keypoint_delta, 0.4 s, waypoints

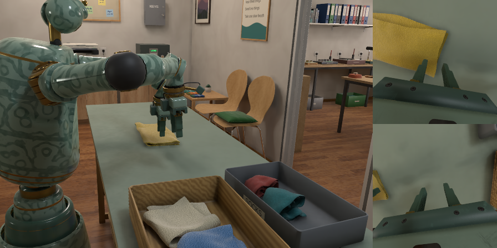R -23 327 1052, 8 100 4, 31 2 -95, 43. L -94 406 1302, -4 99 16, 27 16 -95, 37. Base. Camera 469, 1 28 96, 100 -2 0

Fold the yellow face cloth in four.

R500500500500501500500501500 L501547502497500505497498504 B500500500
